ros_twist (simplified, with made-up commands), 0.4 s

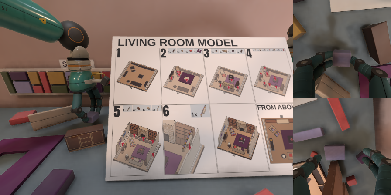R 511 -587 93, 0 -2 -100, 95 -31 1, 96, tips 0 -57 145, 12 56 147, -12 56 147. L 544 133 53, 1 0 -100, -97 24 -1, 36, tips 0 26 145, 12 -28 147, -12 -28 147. Base. Camera 197 -14 228, 93 -14 -33, -15 -99 0

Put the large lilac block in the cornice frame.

right_twist: {linear: {x: -0.056, y: -0.001, z: -0.062}, angular: {x: -0.01, y: 0.00, z: -0.04}}
right_gripper: {position: 0.096}
right_thumb: {thumb_x: 0.000, thumb_y: 0.000, thumb_z: 0.000}
right_index: {index_x: 0.000, index_y: 0.000, index_z: 0.000}
right_middle: {middle_x: 0.000, middle_y: 0.000, middle_z: 0.000}
left_twist: {linear: {x: -0.001, y: 0.001, z: 0.092}, angular: {x: -0.02, y: 0.00, z: 0.71}}
left_gripper: {position: 0.022}
left_thumb: {thumb_x: 0.000, thumb_y: 0.000, thumb_z: 0.000}
left_index: {index_x: 0.000, index_y: 0.000, index_z: 0.000}
left_middle: {middle_x: 0.000, middle_y: 0.000, middle_z: 0.000}
cmd_vel: {linear: {x: 0.000, y: 0.000}, angular: {z: 0.000}}
